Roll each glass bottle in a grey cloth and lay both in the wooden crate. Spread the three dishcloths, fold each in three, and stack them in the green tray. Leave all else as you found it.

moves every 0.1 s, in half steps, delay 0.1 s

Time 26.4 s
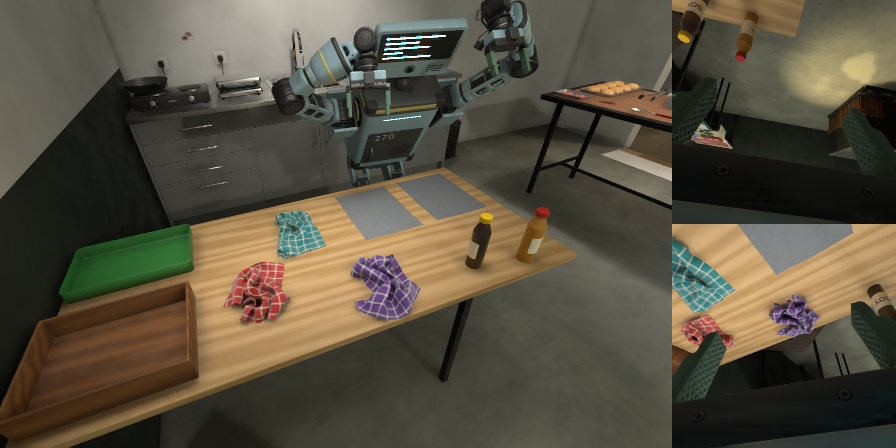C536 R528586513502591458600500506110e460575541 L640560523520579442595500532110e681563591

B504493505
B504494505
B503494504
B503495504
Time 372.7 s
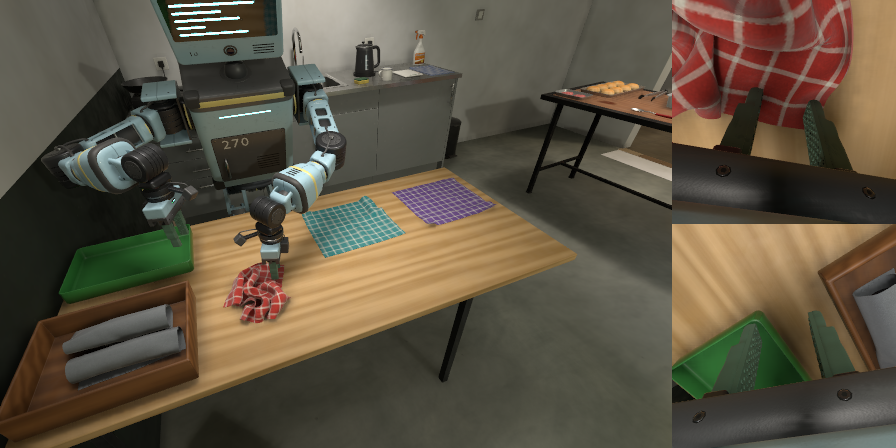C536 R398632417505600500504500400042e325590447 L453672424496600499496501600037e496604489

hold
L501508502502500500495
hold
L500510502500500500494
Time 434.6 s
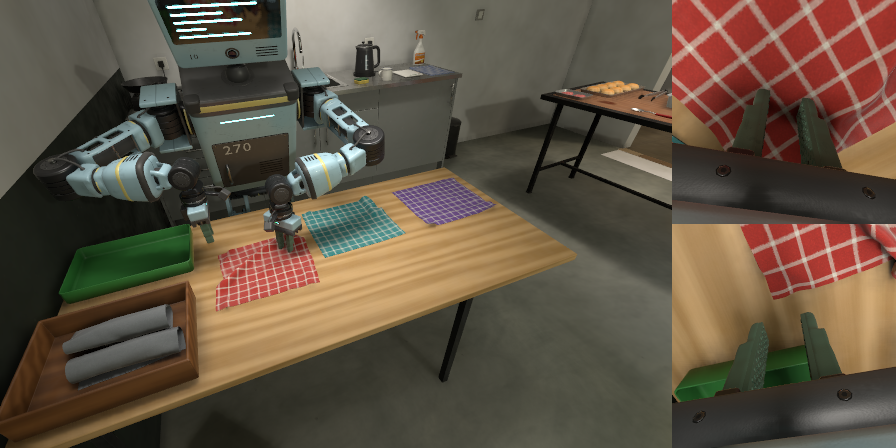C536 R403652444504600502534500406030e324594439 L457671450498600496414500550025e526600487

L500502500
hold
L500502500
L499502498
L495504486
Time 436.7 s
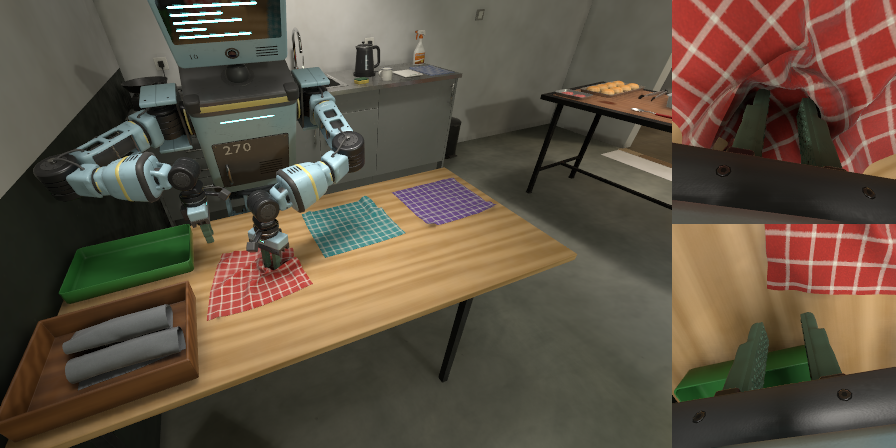C536 R403652444504600502534500406030e324594439 L449672429498600496414500550025e510601479

L500502500500500500497
L500502500500500500496
L500498500
L501482502500500500503
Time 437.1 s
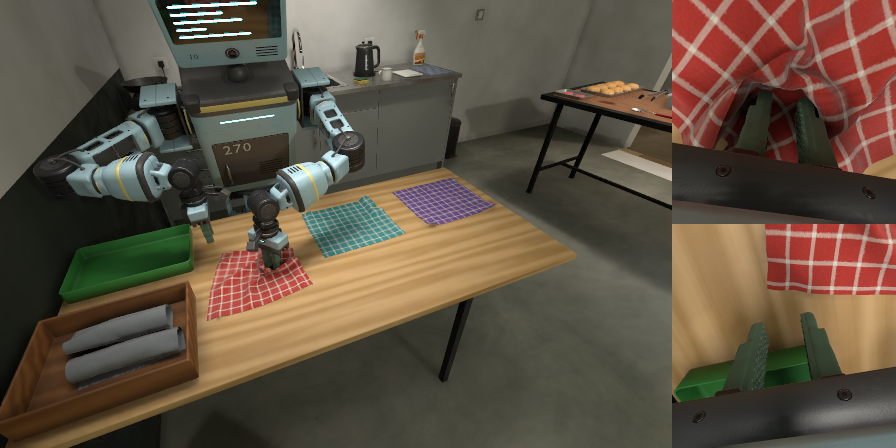C536 R403652444504600502534500406030e324594439 L449672429497600495414500550022e510601479

L504464507
L505456512
L506458516500502500500
L510466525500512500500
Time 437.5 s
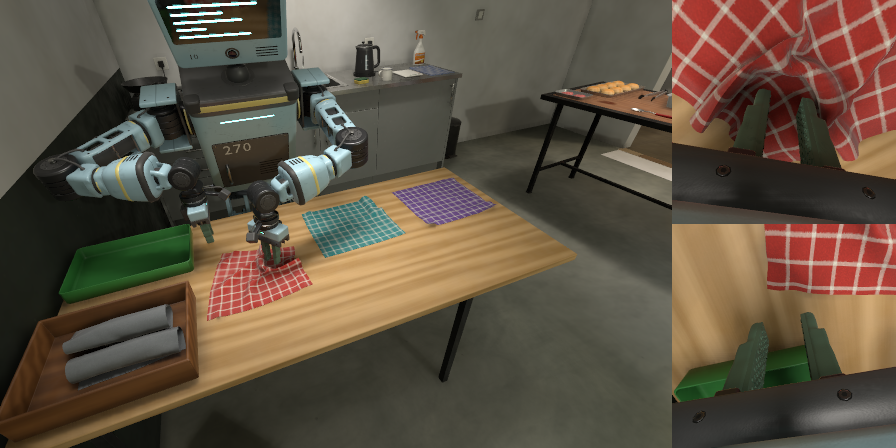C536 R403651444504600502534500406030e324594439 L450664431497600495414500550025e513598479

L515472532500522500500
L515478541502526500500
L514480544502528500500
L516482545500528500500
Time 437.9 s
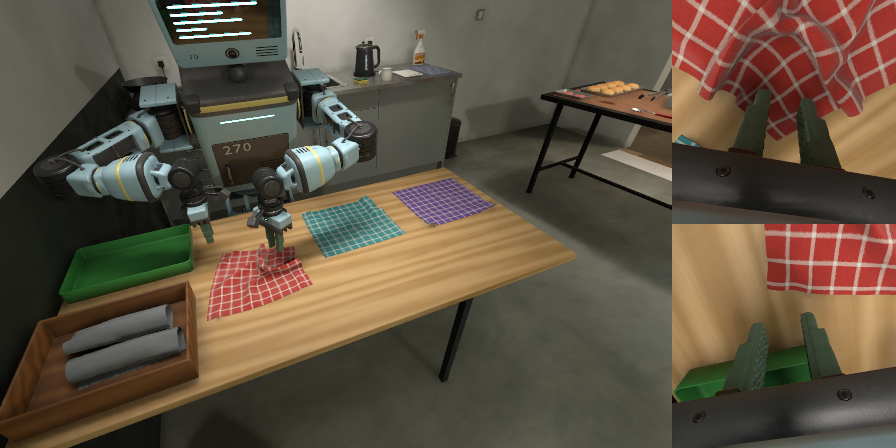C536 R403652444504600502534500406030e324594439 L453659438497600496423500563025e519594481

L518482545500528500500
L517482547500528500500
L516482545500528500500
L516482545502528500500
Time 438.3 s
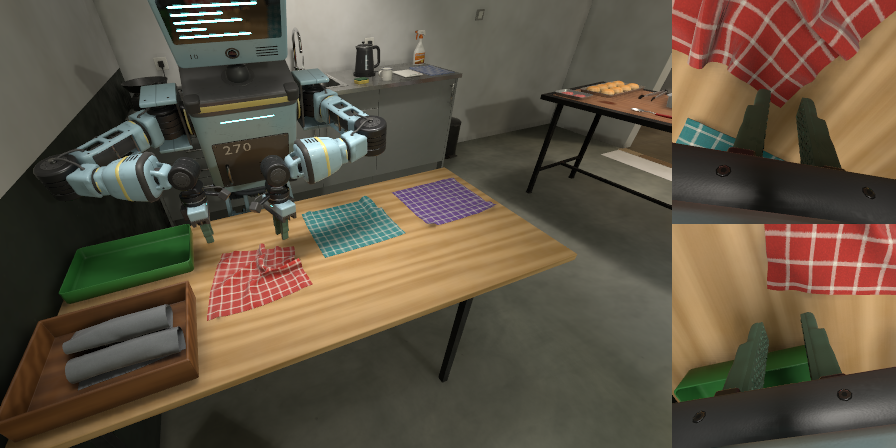C536 R403652444504600502534500406030e324594439 L457655448496600496438500578025e527592485

L516482543502526500500
L510488527500516500500
hold
hold
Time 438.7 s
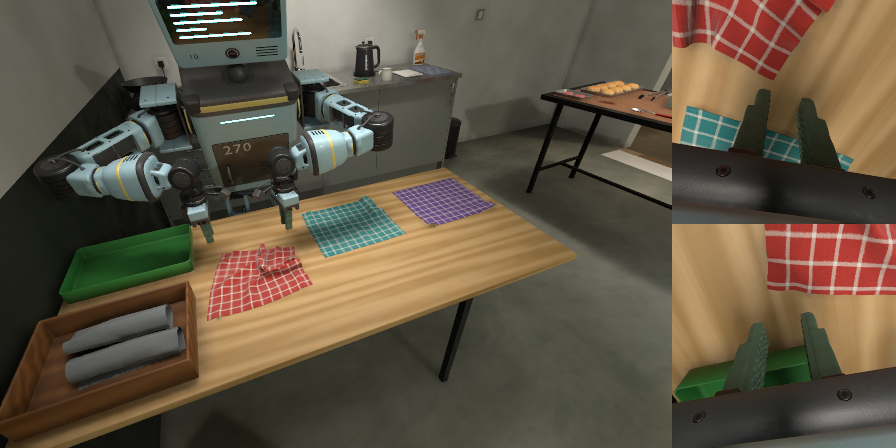C536 R403651444504600502534500406030e324594439 L459651456495600497450500587025e532590489

hold
R513516499500508500495 L498516489500514500500
R524532495500518500500 L495532478500526500500
R526538494500522500500 L494538472502532500500
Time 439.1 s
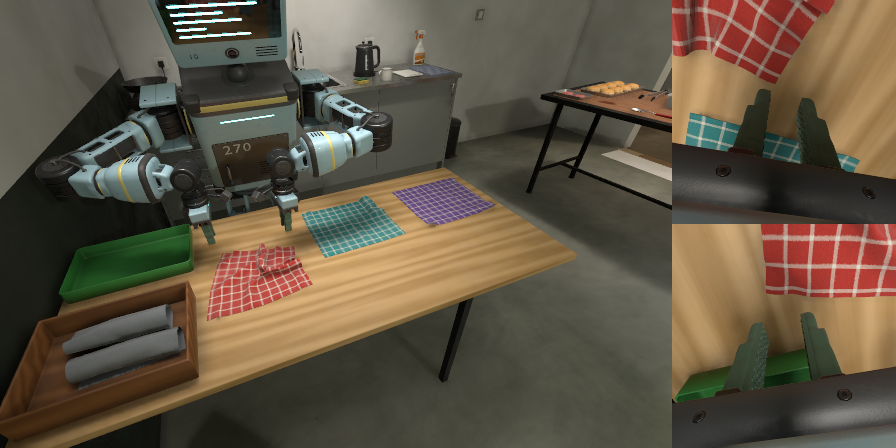C536 R405654444504600501530500405025e325595438 L459654454495600497456500590025e532590489

R524536493500522500500 L494536472500532500500
R526536496500522500500 L494536474500532500500
R525536498500520498500 L494536474500530500500
R517536496499512498500 L496534481498518500500
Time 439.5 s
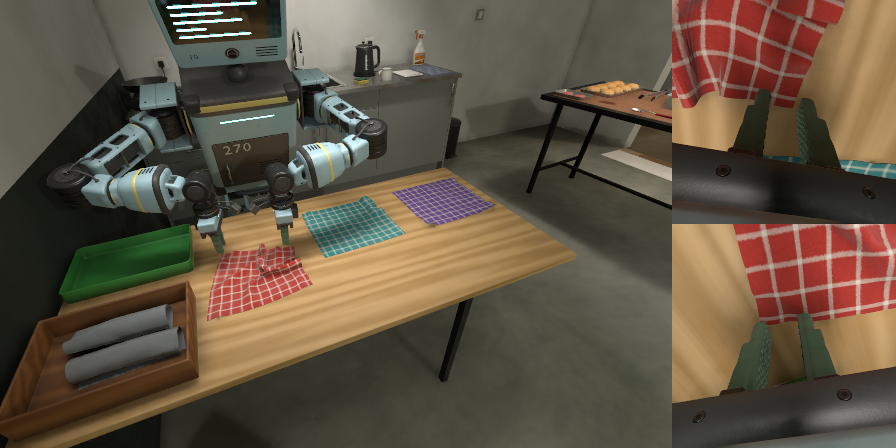C536 R411662443504600501514500401025e330600437 L458662448495600500479499598025e528594486

R509534496 L498534489498506500500e493510496
R506534499500500500500 L498534493
R506532499 L499532494
R504520501 L499518496
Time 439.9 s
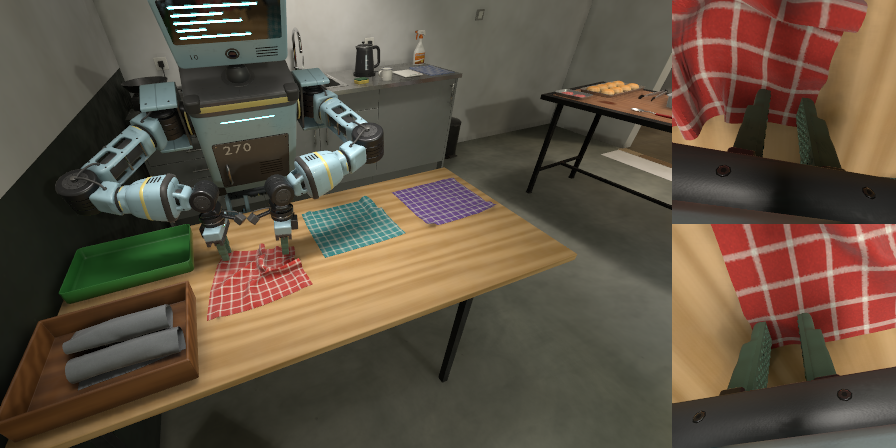C536 R413669442505600501511500401025e333605437 L457669446495600499484500599025e525597485

L498506500500500500500
R500502500500500502500
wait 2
L500500500
L500502500
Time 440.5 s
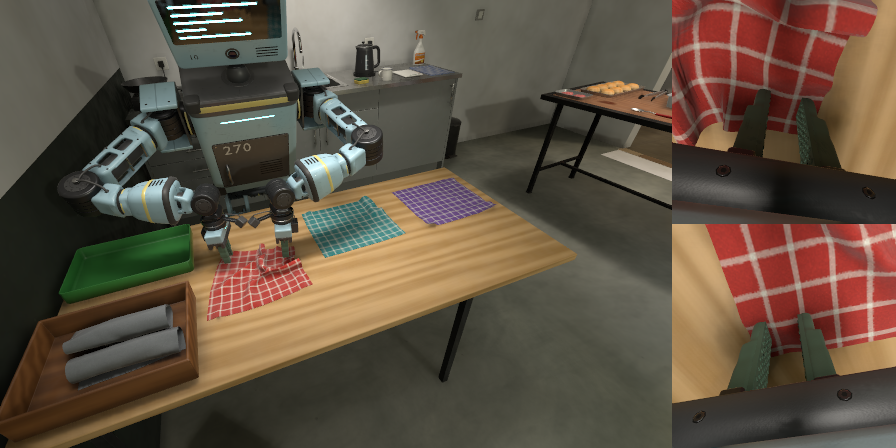C536 R413671442506600501511500401025e333606437 L457671445495600499484500599025e525599485

R500502500 L500504500
R500502500 L500504502
R495502505500496502500 L499504512500498500500
R490504508500494502500 L500504525500496500500
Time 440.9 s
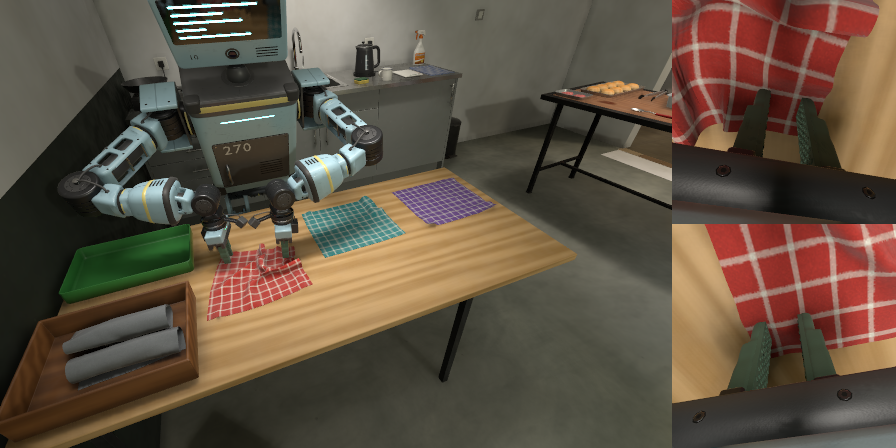C536 R413671442506600500511500401025e333606437 L457672446495600499484500599025e525599485

R486504509500492502500 L501504529500494498500
R487502511500492500500 L501504529500494498500
R487504511502492500500 L501504531500494500500
R486504509502492500500 L500504533500494500500
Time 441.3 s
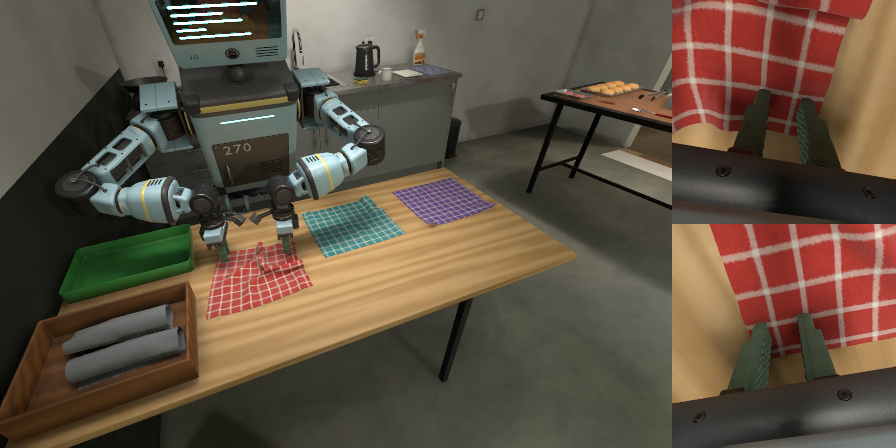C536 R410672444505600501517500401025e331606438 L457672451495600499480500598025e527600487

R485504511500492500500 L503504532502492499500
R485504511500492500500 L501504531502492499500
R485504511500492502500 L501504531500494500500
R485504511500492502500 L501504531500494500500
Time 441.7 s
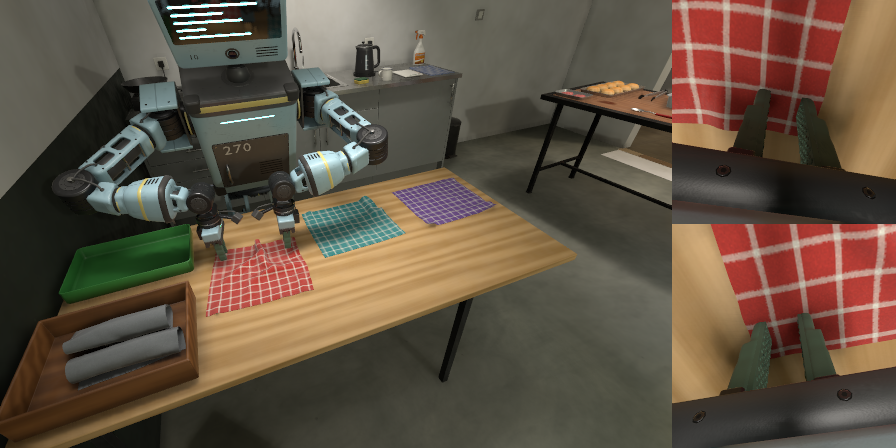C536 R408672446505600501523500403025e329606439 L457672458495600498475500597025e529600488

R485504511500492500500 L501504529502494500500
R485504511500492500500 L501504531502494500500
R485504511500492500500 L501504531502494500500
R485504511500492500500 L501504531500492500500
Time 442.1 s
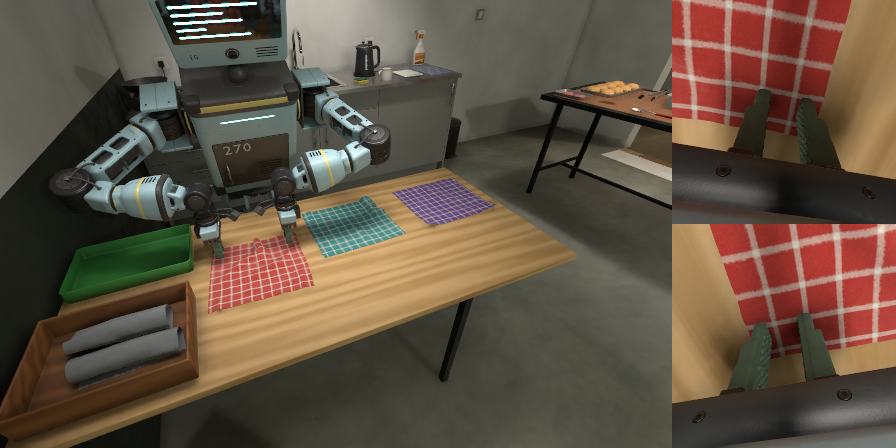C536 R405672449505600501529500404025e326605440 L457672464495600498471500596025e531601490

R485504511502492500500 L501504531500492500500
R485504511501492502500 L501504529502494499500
L502504519
R496502501500498500500
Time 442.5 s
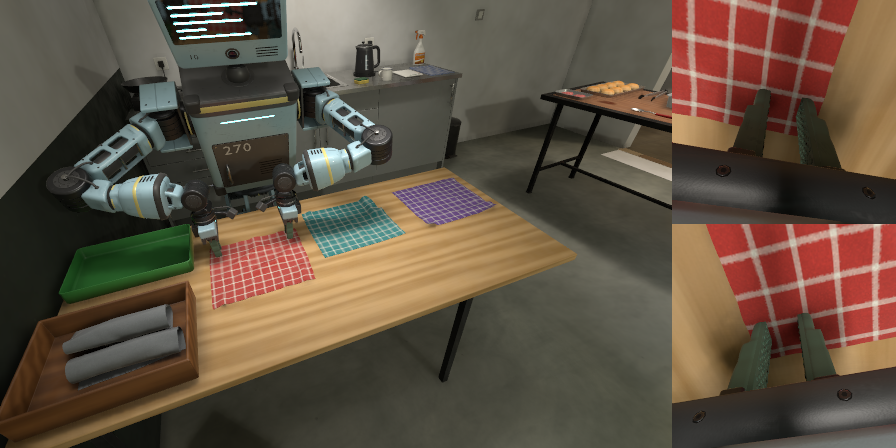C536 R402672451504600502534500406025e324605441 L457672470495600498466500594025e533602492

hold
hold
hold
R502472499 L500472498
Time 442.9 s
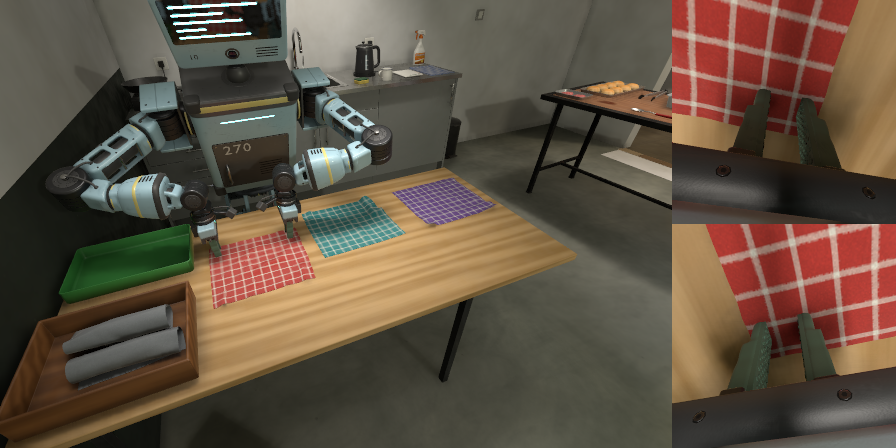C536 R402672451505600502535500406025e323605441 L457672470495600498466500594025e533602492

R505442497500500500517 L499442496500500500517
R510430492 L499430487
R515436489 L498436483
R520440486 L497442479
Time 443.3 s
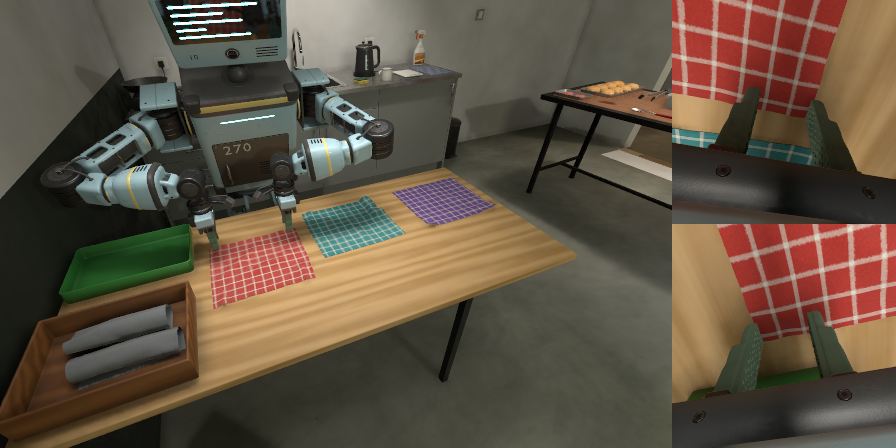C536 R403660450505600502535500406042e324601440 L457660468495600498466500594042e533597491

R520442484e520468484 L495444476e494462490
R520444484500502500500 L494444474
R522446485 L493444476
R520448484 L493446476
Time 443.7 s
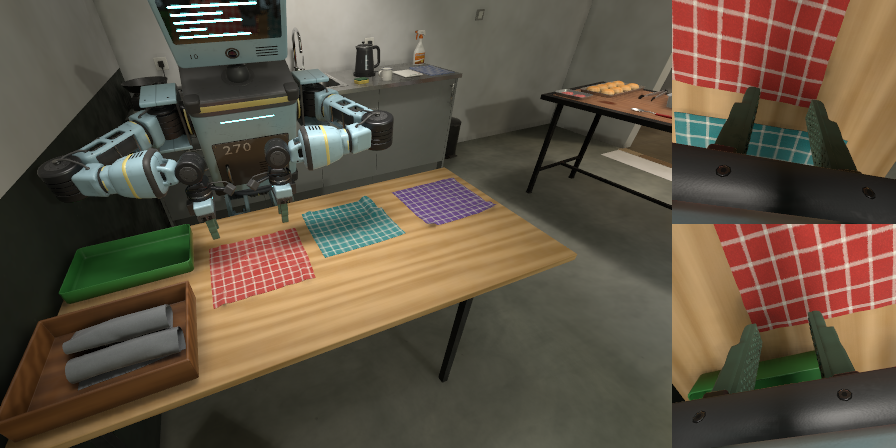C536 R408648446505600502534500406042e328594437 L456648463495600498466500594042e532589489

R520448484 L495450476500498502500
R512468493 L497470485
L499490496500500500500
R500500500 L500500500
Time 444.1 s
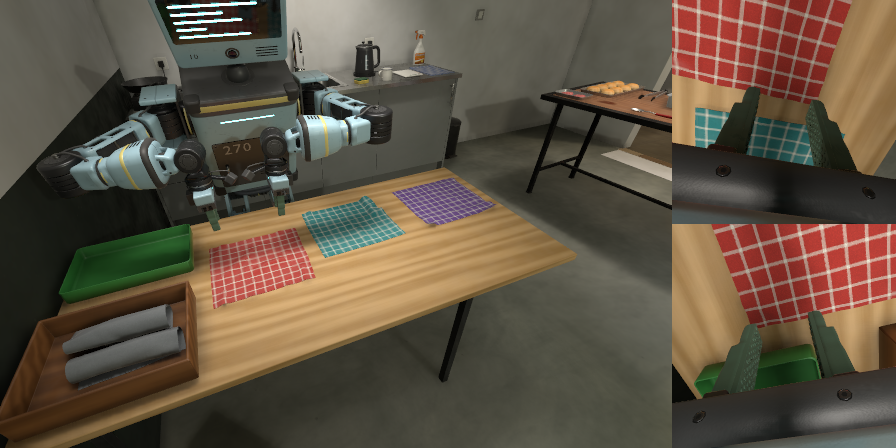C536 R411639444504600502534500406042e332590435 L455639459494600498465500594042e531584488

hold
R500502500498498500497 L502502500500502500500
R497508503500484500497 L501508504500516500500
R494516507500470500500 L500516510500528500500
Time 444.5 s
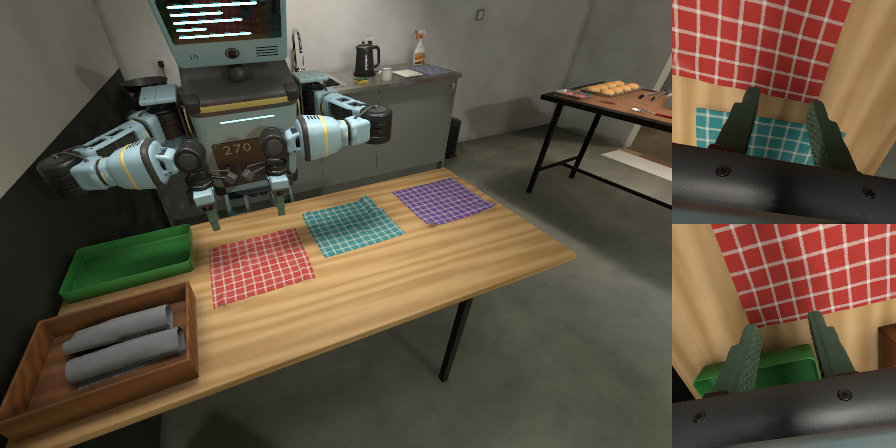C536 R411640444505600501536500407039e332590435 L455639459495600498467500595042e531584488

R492520508500466500500 L499520512500534500500
R492520508500464500500 L501520513500536500500
R492520508500464500500 L501518513500538500500
R492520508500464500500 L502518511500536500500
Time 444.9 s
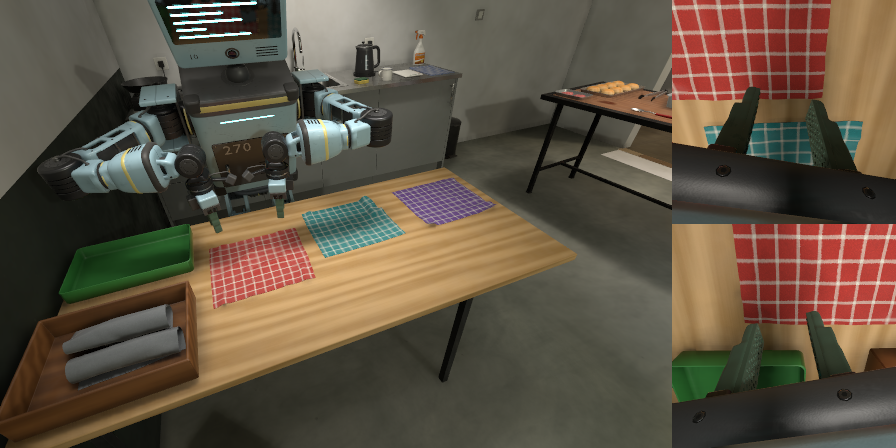C536 R409644446504600503559500419039e330592435 L455644462495600500493500600042e531586488

R492520508500464500500e493500502 L500520510500536500500e501504502
R492520508500464500500 L499520512500536502500e501504502
R492518508500464500500 L499518512500536502500
R492520508500464502500 L501520513500536500500
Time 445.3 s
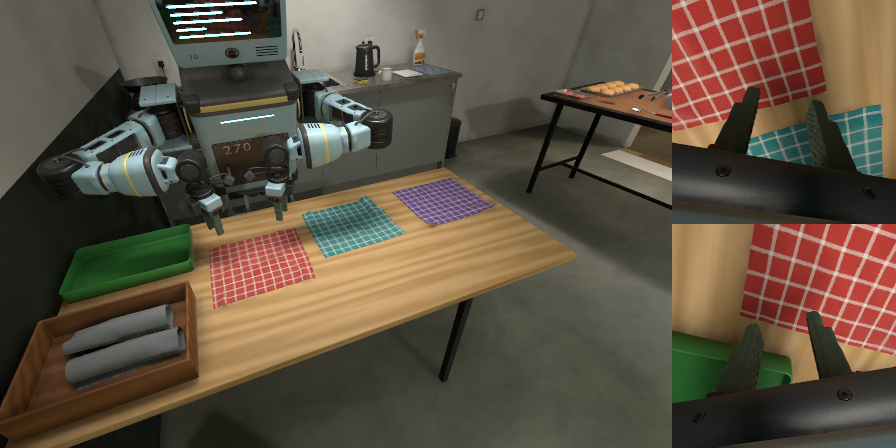C536 R407648448503600504578500438039e329593436 L455648464494600501520500598042e531588488

R492520508500464502500 L502520511500536500500
R492520508500464500500 L502520511500534500500
R492518508500464500500 L502518511500534500500
R492518508502464500500 L501518513500536500500
